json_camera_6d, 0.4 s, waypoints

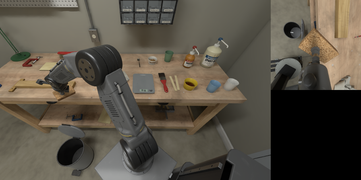R -461 22 686, -42 40 82, -16 -92 37, 0. Base. Camera 1517, 0 -66 -75
{"arm": {"position": [-0.461, 0.022, 0.686], "rotation": [-0.894, -0.024, -0.446, -0.159, -0.916, 0.367], "gripper": 0.000}, "base": [0.000, 0.000, 0.000]}

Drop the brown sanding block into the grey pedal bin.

{"arm": {"position": [-0.535, 0.154, 0.681], "rotation": [-0.846, -0.001, -0.534, -0.227, -0.904, 0.362], "gripper": 0.000}, "base": [0.000, 0.000, 0.000]}
